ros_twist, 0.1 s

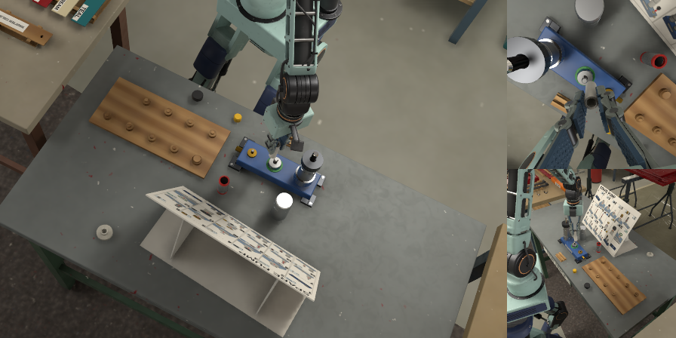R 326 298 154, 0 -2 -100, 92 -39 0, 18. Base. Camera 978 559 1495, -38 -18 -91, -64 75 12

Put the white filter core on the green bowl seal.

twist: {linear: {x: -0.025, y: 0.027, z: -0.017}, angular: {x: 0.00, y: 0.00, z: 0.00}}
gripper: {position: 0.010}
cmd_vel: {linear: {x: 0.000, y: 0.000}, angular: {z: 0.00}}
